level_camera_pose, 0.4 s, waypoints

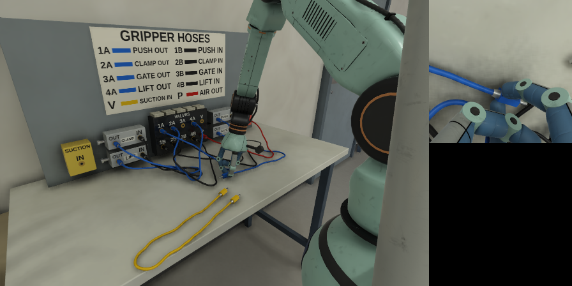R 47 398 702, -18 98 -11, -84 -21 -51, 19, tips 0 28 100, 12 3 143, -12 3 143. Base. Camera 413, 0 37 93, 100 1 0
R512600425482598489416479449019t500500500i500500500m500500500 B500500500

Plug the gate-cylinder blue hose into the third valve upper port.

R505578424461591486414458471004t500500501i487499493m514499494
